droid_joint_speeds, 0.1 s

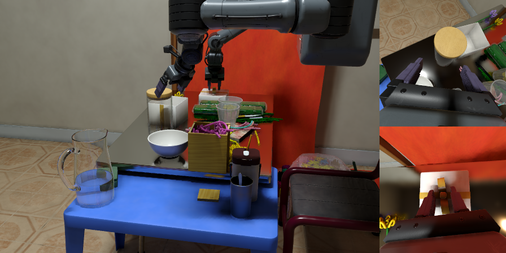R joints 76 68 -110 73 -56 -30 -2, 447 -684 560, 9 -55 -83, -99 -15 -1, 39. L joints 91 15 -106 101 -45 -29 -52, 528 -84 703, 49 -40 -78, -63 -77 0, 94. Torso joints 169. Base. Camera 172 1297 1105, 19 -92 -36, -98 -20 -1

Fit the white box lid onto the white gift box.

[-0.06, -0.05, -0.02, -0.10, 0.08, 0.04, -0.03, 0.60, 0.19, 0.41, 0.02, 0.48, -0.15, 0.08, 0.13, 0.00, 0.006, 0.000, 0.000, 0.00]
